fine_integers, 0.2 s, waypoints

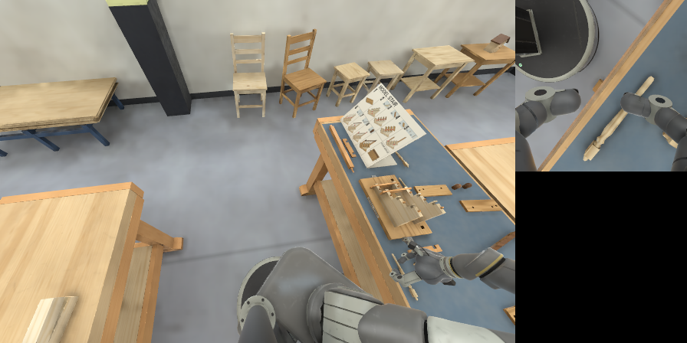R 393 -204 57, -8 25 -97, 97 -19 -13, 40, tips 0 -33 158, 30 125 157, 0 30 160, -30 125 157. Base. Camera -6 200 868, 42 33 -84, 62 -78 0
39333,-20422,5703,-22438,-18244,-1325,3964,0,-3285,15816,3034,12502,15667,0,3009,15973,-3034,12453,15692,0,0,0

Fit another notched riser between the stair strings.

39023,-20030,4203,-22414,-18240,-1309,3968,0,-3255,15776,3034,12442,15693,0,3036,15985,-3034,12481,15667,-11,0,4
